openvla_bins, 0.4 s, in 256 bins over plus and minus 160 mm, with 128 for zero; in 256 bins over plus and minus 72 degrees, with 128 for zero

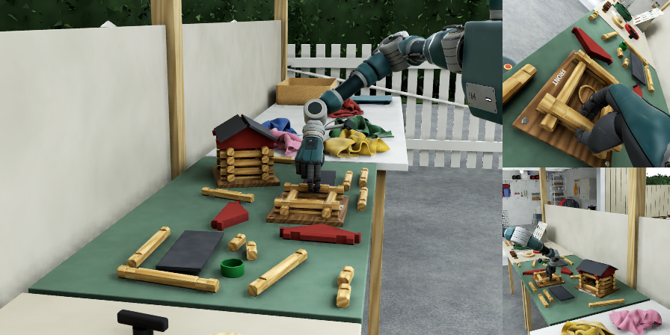R 183 55 1818, 1 97 23, -23 23 -95, 17, tips 15 30 124, 24 61 125, 6 62 125, -10 42 56, -22 42 51. Base. Camera 524, -1 -97 -23

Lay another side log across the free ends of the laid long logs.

127 128 128 128 128 128 49 126 112 133 129 138 131 128 137 131 128 128 128 128 128 128 128 128 128
